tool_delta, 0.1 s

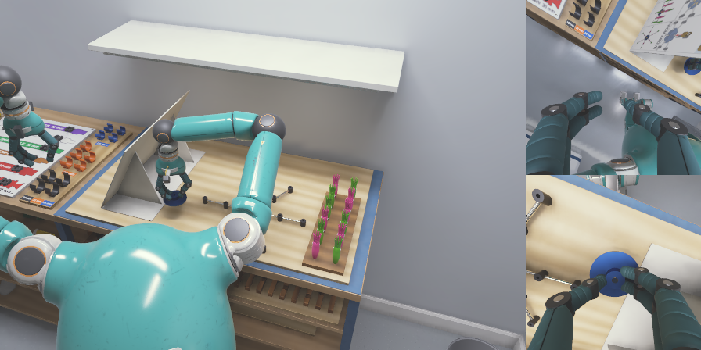R -282 881 1060, -1 100 2, -100 -1 -5, 17, tips 0 -17 145, 12 17 146, -12 17 146. L -588 649 929, -2 99 14, 99 0 14, 30, tips 0 24 145, 12 -23 146, -12 -23 146. Base. Camera 975, 0 60 80, 100 0 0

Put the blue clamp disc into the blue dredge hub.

R500500500500500500485t500514494i500489496m500489496 L500500500500500500501t500500500i500500500m500499500 B501503452
